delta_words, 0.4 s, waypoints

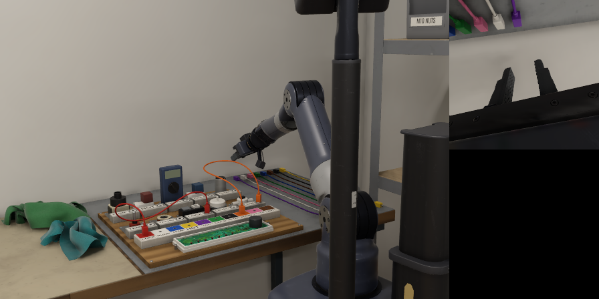R 38 450 1889, -43 54 73, -81 13 -58, 34. Base. Camera 547, -1 22 98, 100 3 0

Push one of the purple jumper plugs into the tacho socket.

R left 3 down 48 away 16 tipnear 5 cw 7 tipleft 5
